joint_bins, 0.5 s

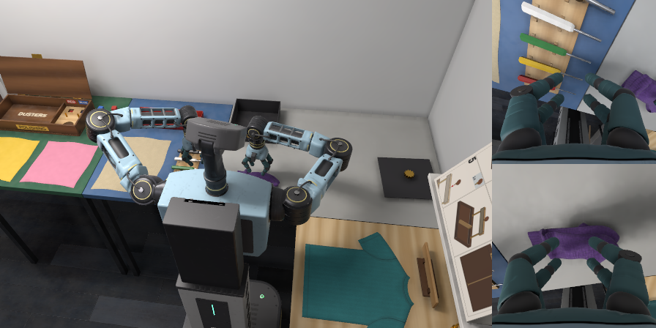R joints 87 33 -86 111 -92 93 -1, 407 -70 68, -1 0 -100, -19 -98 0, 41, tips 18 -28 131, 19 28 131, -19 28 131, -19 -28 131. L joints 129 50 -124 124 -71 75 -5, 386 176 111, 0 0 -100, 35 -94 0, 30, tips 19 23 131, 19 -23 131, -19 -23 131, -19 23 131. Torso joints 581. Base. Camera -669 -230 1279, 66 13 -74, 15 -99 -3

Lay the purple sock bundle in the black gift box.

128 126 127 127 127 128 127 92 128 128 128 128 128 128 128 128 128 128 128 128 128 128 128 128 128 128 128 68 128 128 128 128 128 128 128 128 128 128 128 128 128 128 128 128
